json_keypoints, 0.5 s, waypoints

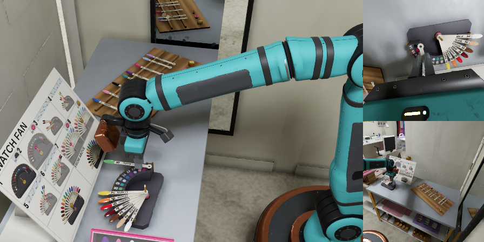R 689 -77 858, 0 -1 -100, 25 97 -1, 8. Camera 697 738 1729, -11 -74 -66, -99 12 3
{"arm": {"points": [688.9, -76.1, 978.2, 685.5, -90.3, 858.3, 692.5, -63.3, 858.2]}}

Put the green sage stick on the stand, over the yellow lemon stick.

{"arm": {"points": [703.1, -26.8, 967.4, 700.7, -36.1, 847.4, 705.7, -16.7, 847.5]}}
